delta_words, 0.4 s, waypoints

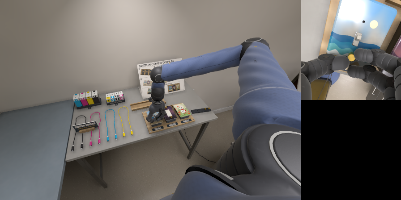R 39 716 555, -1 100 0, 85 1 53, 1, tips 0 -14 159, 15 14 160, -15 5 157. Base. Head -32 43. Camera 1638, 0 69 73, 100 0 0

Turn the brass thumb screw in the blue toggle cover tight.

R left 6 near 1 tipnear 1 cw 44 close 1t500507496i500492496m500500500 B500500500
